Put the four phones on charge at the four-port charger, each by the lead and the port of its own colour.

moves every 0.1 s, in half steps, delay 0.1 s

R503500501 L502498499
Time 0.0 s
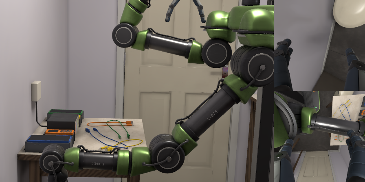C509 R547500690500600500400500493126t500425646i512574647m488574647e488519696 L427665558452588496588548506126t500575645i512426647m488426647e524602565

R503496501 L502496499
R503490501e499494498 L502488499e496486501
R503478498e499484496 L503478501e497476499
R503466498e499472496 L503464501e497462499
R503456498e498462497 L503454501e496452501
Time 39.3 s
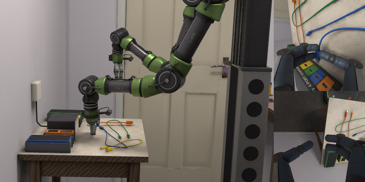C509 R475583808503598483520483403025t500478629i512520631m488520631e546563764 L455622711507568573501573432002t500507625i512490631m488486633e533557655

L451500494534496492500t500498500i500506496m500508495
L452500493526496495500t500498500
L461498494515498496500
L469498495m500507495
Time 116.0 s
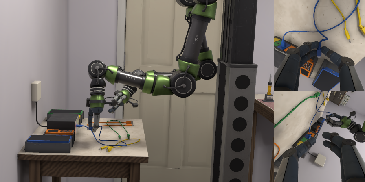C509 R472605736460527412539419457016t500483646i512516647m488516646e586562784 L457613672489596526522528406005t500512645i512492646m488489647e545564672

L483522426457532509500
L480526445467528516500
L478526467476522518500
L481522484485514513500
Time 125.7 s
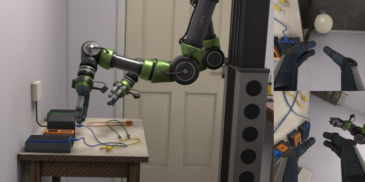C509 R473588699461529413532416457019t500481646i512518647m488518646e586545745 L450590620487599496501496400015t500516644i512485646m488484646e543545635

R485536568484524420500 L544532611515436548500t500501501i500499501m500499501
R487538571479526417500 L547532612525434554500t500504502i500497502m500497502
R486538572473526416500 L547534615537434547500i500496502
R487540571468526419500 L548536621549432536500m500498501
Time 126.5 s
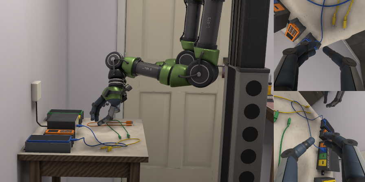C509 R469602722468536412442419488021t500480646i512519647m488519646e557548745 L464601659451587504565539435015t500517645i512484647m488484647e559548635

R491534559456522443500 L549536638560434471500
R495526544464518457500 L547536636556434464500
R499514526477510475500 L544534631541436455500
L540532622527438446500
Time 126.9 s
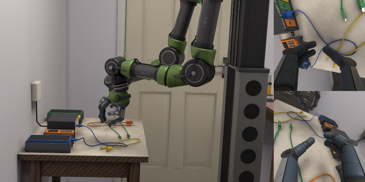C509 R466608732466523409418445516021t500480646i512519647m488519646e540545753 L472608683460590516588543480015t500517645i512484647m488484647e556547638

L531526606504442438500
L523520592487450435500
L516512570479462444500
L511508549478472457500
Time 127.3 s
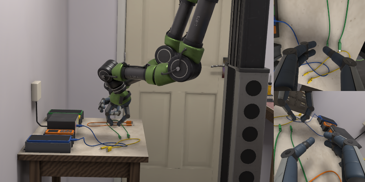C509 R466609734466520408416451521021t500480646i512519647m488519646e537544756 L479614702486598512598512515015t500517645i512484647m488484647e542544647

L509502526484484475500
hold
L504498502
hold
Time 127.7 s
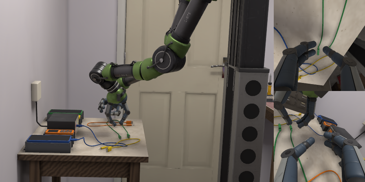C509 R466609734466520408416451520021t500480646i512519647m488519646e537544756 L480615708505600501596495527015t500517645i512484647m488484647e531539656

hold
hold
hold
hold
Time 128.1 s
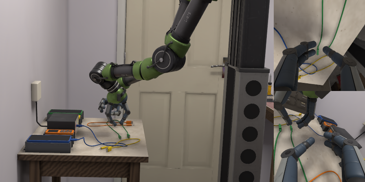C509 R466609734466520408416450520021t500480646i512519647m488519646e537544756 L480615708505600501596495527015t500517645i512484647m488484647e530538656

L500498497
hold
hold
hold
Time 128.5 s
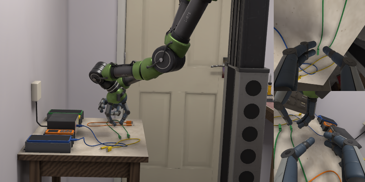C509 R466609734466520408416450520021t500480646i512519647m488519646e537544756 L480615708505600501596495527015t500517645i512484647m488484647e530538656

L505522504500510503500i500501500
L509544509501518504500t500497499i500503499m500503499
L513554511499522506500t500498500i500502500m500502500
L509550509499518506500t500497499i500502499m500502499
L506542505t500497499i500503499m500503499
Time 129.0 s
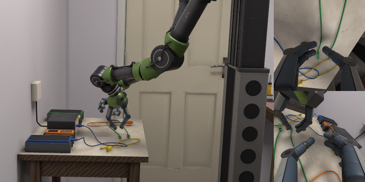C509 R466609734466520408416450520021t500480646i512519647m488519646e537544756 L481621709503600501598497520012t500515645i512486646m488486646e529537658

L504532502t500500501i500500501m500500501
L503520498501502502500t500501501i500499501m500499501
hold
hold
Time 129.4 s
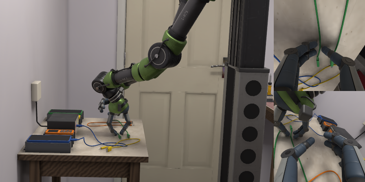C509 R466609734466520408416450520021t500480646i512519647m488519646e537544756 L482627710502600500599498515010t500514645i512487647m488487647e527535661

hold
Lt500496500i500504500m500504500
Lt500495500i500505500
Lm500505500
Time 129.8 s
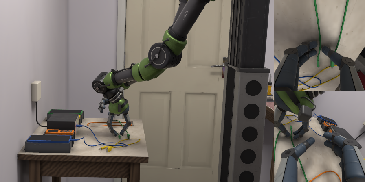C509 R466609734466520408416450520021t500480646i512519647m488519646e537544756 L481627710501600500599499514010t500514645i512487647m488487646e527535661

L503502498t500495500i500505500m500505500
Lt500495500i500505500m500505500
Lt500497500i500502500m500502500
Lt500496499i500503499m500503499
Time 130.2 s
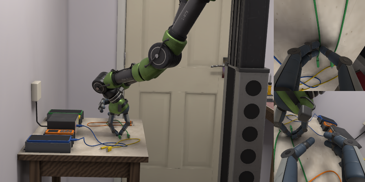C509 R466609734466520408416450520021t500480646i512519647m488519646e537544756 L482627710502600500599498514000t500509646i512493647m488493647e527535661

Lt500495498i500504499m500504499
hold
L500496497i500503499m500503499
L500490497m500503499
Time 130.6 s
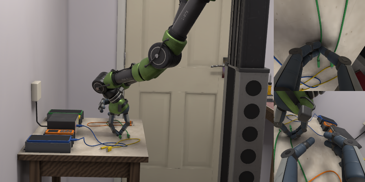C509 R466609734466520408416450520021t500480646i512519647m488519646e537544756 L482627710502600500599498514000t500507645i512495646m488494646e527535661

L502482496
L503472498
L503460498
L503454498
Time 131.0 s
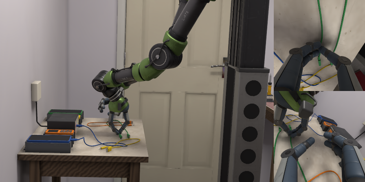C509 R466609734466520408416450520021t500480646i512519647m488519646e537544756 L481625710502600500599498515000t500507645i512496646m488495646e528536660

L502464499
L502480499
hold
hold
